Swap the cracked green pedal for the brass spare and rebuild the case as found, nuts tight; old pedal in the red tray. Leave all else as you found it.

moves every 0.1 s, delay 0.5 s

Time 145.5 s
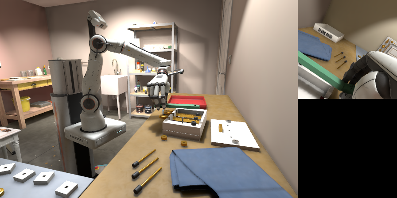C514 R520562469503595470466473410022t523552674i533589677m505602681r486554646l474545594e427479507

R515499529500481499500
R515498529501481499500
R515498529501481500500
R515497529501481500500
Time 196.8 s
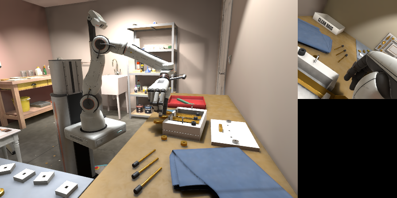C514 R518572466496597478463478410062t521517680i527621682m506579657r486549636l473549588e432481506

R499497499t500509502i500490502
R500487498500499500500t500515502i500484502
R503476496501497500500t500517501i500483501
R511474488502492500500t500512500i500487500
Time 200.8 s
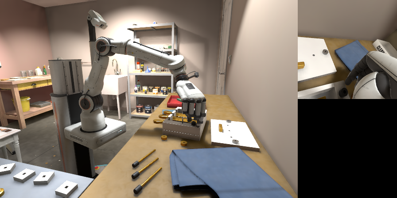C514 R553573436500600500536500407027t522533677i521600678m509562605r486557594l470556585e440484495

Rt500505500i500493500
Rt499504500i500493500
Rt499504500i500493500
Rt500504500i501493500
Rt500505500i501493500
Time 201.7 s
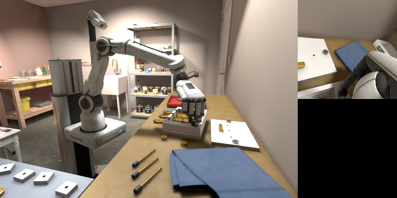C514 R553573436500600500536500407010t521543677i522587679m509562605r486557594l470556585e440484495

R499496503m500500495r500500496
R501490509t501513497i502489497m500500495r500500496l501501496
R503488518t501512497r500500496
R505492526m500500496r500501496l501501497
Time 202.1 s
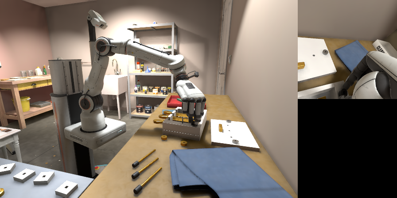C514 R553573436500600500536500407007t521544677i522583679m509562605r486557594l470556585e440484495

R505499526m500500496r500501496l500501497
R504505518
R501506509m500500496r500501496l500501497
R500503503m500500496r499501496l500501497
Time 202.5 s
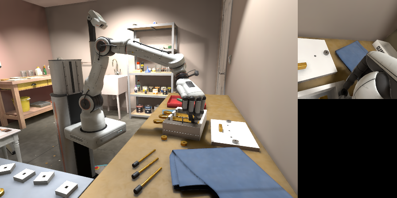C514 R554571439501600500536499407006t521545677i522583678m509562599r486557588l470556579e440484495

hold
Rt502511497m500501497r499502498l500501498
hold
R498500500
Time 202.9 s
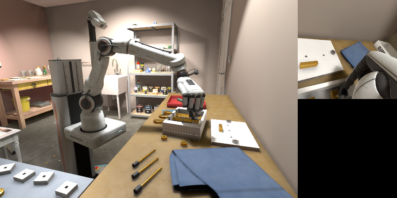C514 R556571448500600499535499407006t521545677i523583679m509563595r486558584l470558576e440484498

R498502499
R499504499
R499504499
R498504500
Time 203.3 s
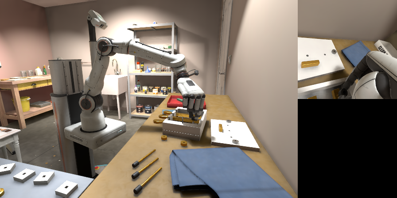C514 R556572448500600500536500407006t521545677i523583679m509563590r486559580l469559573e441484498

R498504500
R499505500
R499506500
R499505500
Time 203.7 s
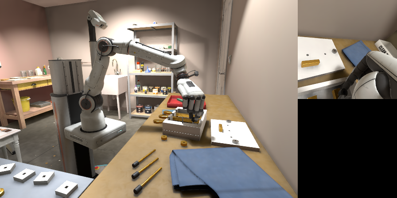C514 R556573448500600500536500407007t521545677i523583679m509564590r485560580l469559572e441484498

R498504500
R498504500
R499504500
R499503500
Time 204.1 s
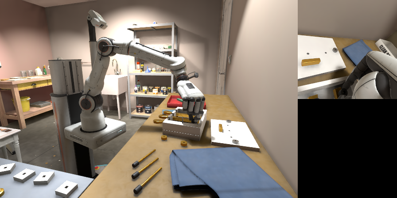C514 R556576448500600500536500407007t522546677i523583679m509564590r485560580l469559572e442484498

hold
R499499500
hold
hold
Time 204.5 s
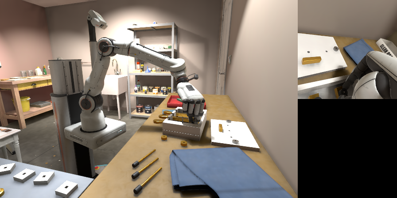C514 R556578448500600500536500407007t522546677i523583679m509564590r485560580l469559572e442485498

hold
hold
hold
R498499501t501507499i501492498
R498499502t500502500i500498500
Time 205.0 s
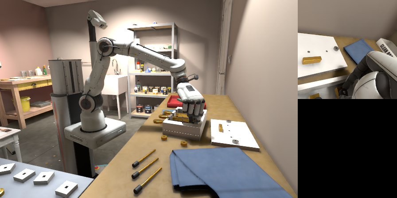C514 R556578448500600500536500407007t521545677i523583679m509564590r485560580l469559572e442485498

R498499503t500499500i500501500
R497500504t500498500
R497499504t500497500i500500499
R497497504t500496500i500500499
R497494504t500493500i499505499m500500503r500499502l500499502
R497489503t500489500i499511498m500499507r501496505l501496504
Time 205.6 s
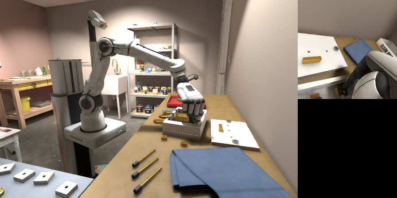C514 R556578448501600500536499407007t521546677i523584679m509564590r485560580l469559572e442485498

R498480502t500490500i499512497m500499505r500498508l500499506
R499474500t500495500m500497507r500499506l501499504
R499471499i500502500m500498506r500500504l500501505
R498474499t500501500i500498501m500500508r500500503
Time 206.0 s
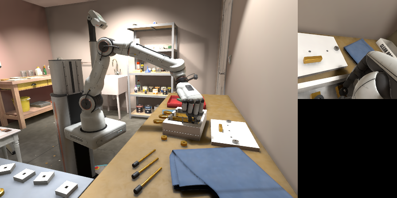C514 R556578450501600500536499407013t521543677i522590680m509564590r485560580l469559572e441484498

R498483500m500501506r500500503l500500502
R499494500m500500503r500500503l501500502
Rm499501502r500500503
Ri500499500r500500503l501500502
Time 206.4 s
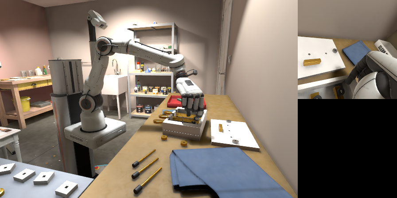C514 R556570451501600500536499407029t521532677i521603677m509562597r486557587l469557578e439483499

Rl500499501
Rl500499501
Rt500499500i500501501m500500501
Rt500489502i501513503m500498514r500500504l501499502
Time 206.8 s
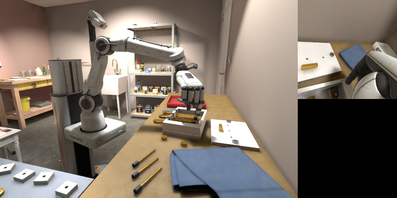C514 R555563451501600500536500407027t521533677i521601678m509561605r486557591l469557581e438483499

Rt500472502i500530502m498516546r499503537l502496520
Rt500462500i505534500m497558567r495539572l499512554
Rt501464497i503531496m496577555r494577571l491557566
Rt500477496i507518496m499560523r496580539l488587541
Rm501529502r501553508l492571509
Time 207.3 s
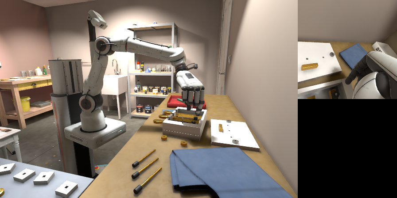C514 R556563450500600500536500407029t521532677i521603679m509561606r486557594l469556584e438483499

Rt500497499m501517499r502525497l498538491
Rl500514493
Rt500505501i501502499m500500501r500504499l500503498
R501493500500498500500t500510502i500497500m500488500r500494500l501492504
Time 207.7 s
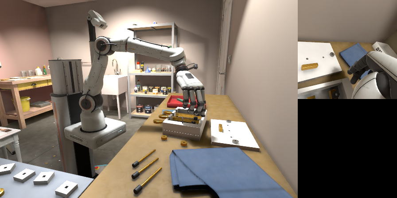C514 R556563450500600500536500407123t522490677i525643678m505625679r481611673l465588652e438483499

R505485500500496500500t500515501i500492499r500488500l500489505
R511484499499491499500t500513500m500490499r500489500l500489505
R517492499499486499500t500510500i500497498m500489500r500489500l500491503
R520498499499484498500t500510500i500494499m500488500r500488500l500492502
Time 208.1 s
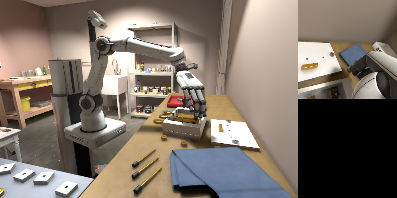C514 R556563450500600500536500407136t522485675i529644678m506648678r482649673l460644647e438483499

R522499499499483498500t500513500i500488500m500488500r500488500l500490501
R522499499499483498500t500511500i500488500m500488500r500488500l500487500
R521499498499483498500t500510500i500488500m500488500r500488500l500488500
R521499499499483498500t500509500i500488500m500488500r500488500l500489500
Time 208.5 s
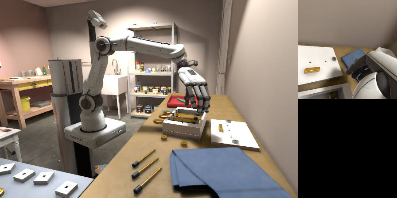C514 R559559450501600499545499411112t522501677i529635678m506634678r482637673l461630654e438483499

R522499499499483497500t500509500i500488500m500488500r500488500l500488500
R521499499499483497500t500509500i501488500m500488500r500488500l500488500
R521499499500483497500t500509500i500488500m500488500r500488500l500495500
R522499499500483497500t500510500i500488500m500495500r500488500l500495500
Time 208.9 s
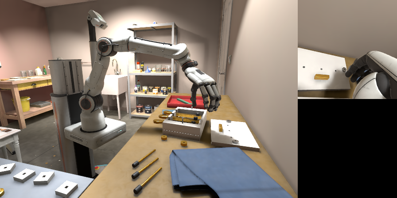C514 R569558450502600498566497425085t522515677i529623678m506618678r482622673l461615655e442485497

R522500497499483498500t500510500i500489500m500495500r500495500
R519506498499485498500t500509500i500495500m500496500r500495500
R517516499500487497500t500504500i500496500r500497500
R511521499500491498500t500502500m500499500
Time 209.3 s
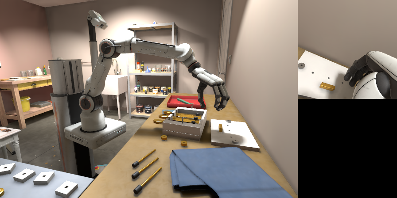C514 R579558450504600497583495445058t522526677i530607678m506602678r482606673l461601655e446487494

R505520499t500508498i500494499m500497499
R500514500500499499500t500501500i500499500m499500500
Ri500501500
hold
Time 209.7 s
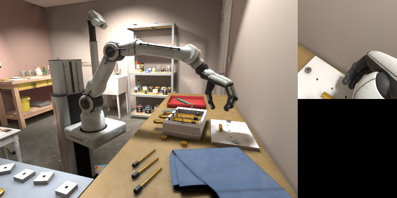C514 R589561449507600497594493467037t522537677i530596678m506595678r482597673l461598655e453491490

R499499500m500501500
hold
hold
R499506500
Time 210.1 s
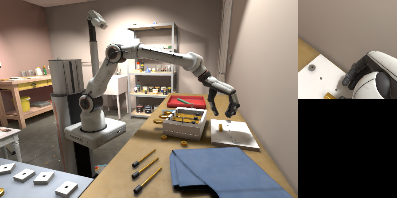C514 R591568449508600497596492473030t522541676i530592678m505593678r482595673l461597655e456494488

R499514500
R499518500
R499517500
R498517500
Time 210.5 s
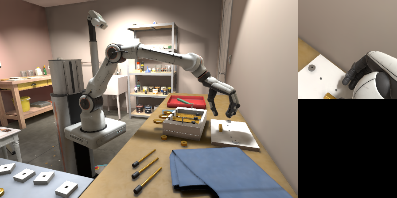C514 R592568449508600497596492472034t522539677i530594678m505594678r482595673l461597655e456494488

R498516500
R499514500
R499514500
R499513500
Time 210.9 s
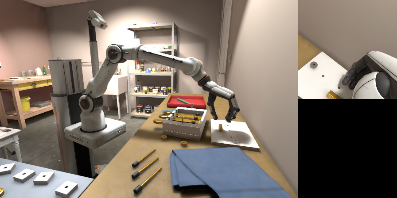C514 R592574449508600497596492472034t522539677i530594678m505594678r482595673l461597655e457494488

R499510500
R498506500
hold
hold
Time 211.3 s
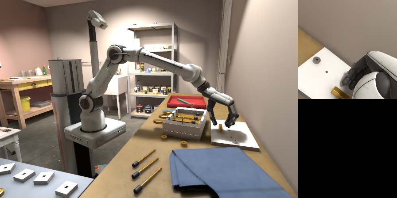C514 R592582449508600497596492472034t522539677i530594678m505594678r482595673l461597655e458495487

hold
Rt500505500i500496500m500495500r500495500l500495500
hold
Rt500505500i500496500m500495500r500495500l500495500
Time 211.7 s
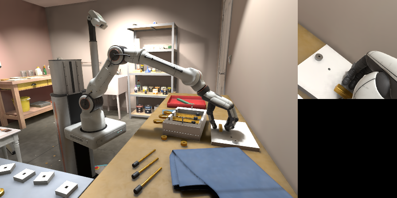C514 R592586449508600497596492472034t522539677i530594678m505594678r482595673l461597655e459496487

Rt500505500i500495500m500495500r500495500l500494500
Rt499505500m500495500r500495500l500494500
Rt499505500i500495500m500495500r500495500l501494500
Rt500505500i500495500m500495500r500495500l501494500
Rt500505500i500495500m500495500r500495500l500494500
Rt500506500i500499500m500499500r500495500l500495500
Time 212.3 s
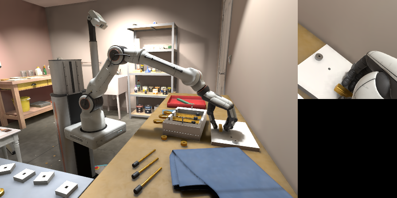C514 R591586449508600497596492472026t522543677i530590678m505590678r482590673l460593655e459496487

Rt500507498i500497499m501498499r500496500l500498500
Rt502519493i500490496m501495497
Rt503530488i499484494m501491496
R499499500500500498500t503532487i499483494m500491496
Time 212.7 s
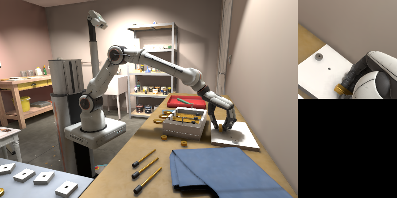C514 R592586449508600497596492472015t521548677i530585678m505584678r482584673l461585655e459496487

R498497500499500496500t503532487i499482494m500490496r500499500l500499500
R497494500498500495500
R498492500498500495500i499481493
R498491500m501489495
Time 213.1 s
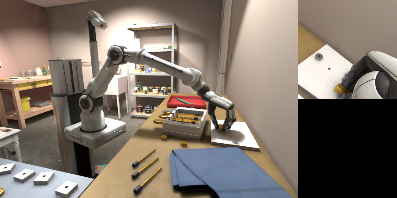C514 R591586449508600497596492472011t521551677i530583678m506583678r482579673l461581655e459496487

hold
hold
hold
R499490500500500498500
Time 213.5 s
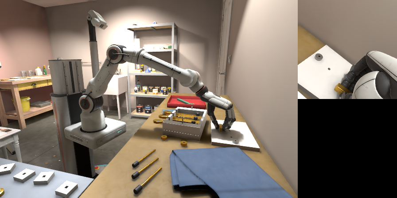C514 R591586449512599496595487473010t522552676i530584678m505583678r482578673l461580655e457495488

R499483500499500497500
R498477500
R498477500
R499478500
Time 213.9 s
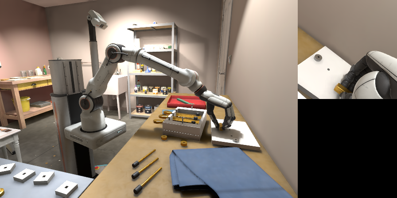C514 R591584449514599495595485473010t522553676i531584679m506583679r482578673l461580655e456494488

R499480500
R499488500t503530488
R499494500
hold
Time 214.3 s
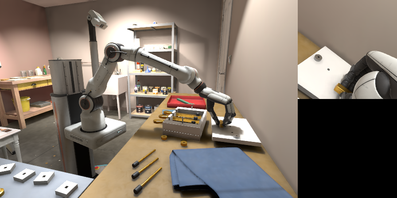C514 R591579449516599494595483473010t522553676i531584679m506583679r482578673l461580655e454492489

hold
R499490500500500498500
R499482500
R498473499
